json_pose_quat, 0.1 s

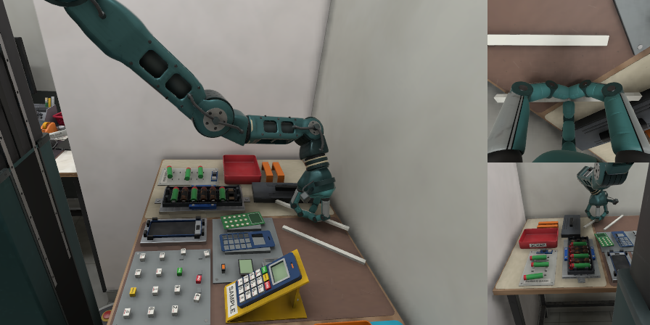R 588 12 2, -1 1 -100, -33 94 1, 5, tips 0 -7 136, 5 3 137, -17 10 135. Base. Camera 280 -575 496, 17 87 -46, 99 -16 5
{"arm": {"position": [0.588, 0.012, 0.002], "rotation": [0.006, 0.166, -0.986, -0.006], "gripper": 0.005, "thumb": [0.000, -0.007, 0.136], "index": [0.005, 0.003, 0.137], "middle": [-0.017, 0.010, 0.135]}, "base": [0.000, 0.000, 0.000]}

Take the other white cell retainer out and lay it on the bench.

{"arm": {"position": [0.587, 0.012, -0.013], "rotation": [0.004, 0.167, -0.986, -0.005], "gripper": 0.000, "thumb": [0.000, 0.006, 0.125], "index": [-0.014, -0.008, 0.119], "middle": [0.000, 0.000, 0.123]}}
